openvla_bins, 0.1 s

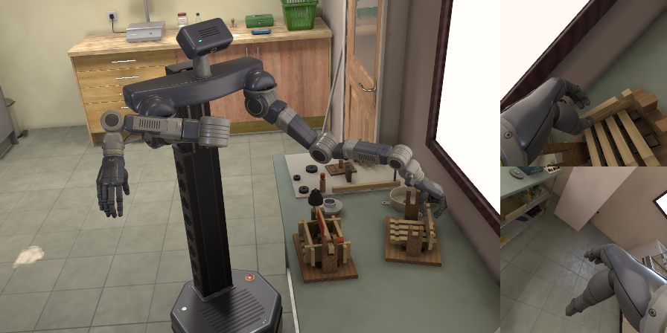R -377 105 1452, 7 88 47, 0 47 -88, 96, tips 15 -12 123, 21 106 124, 4 106 125, -13 107 122, -28 104 102. L 629 163 1708, 8 89 45, -97 -2 23, 21, tips 15 -29 125, 24 -64 126, 7 -64 125, -10 -40 66, -21 -40 59. Base. Camera 1908, -7 -88 -48

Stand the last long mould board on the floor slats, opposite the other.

128 128 128 128 128 128 255 128 128 128 128 128 128 128 128 128 128 128 128 128 128 128 126 111 132 128 128 128 55 128 128 128 128 128 128 128 128 128 128 128 128 128 128 128 128 128 128
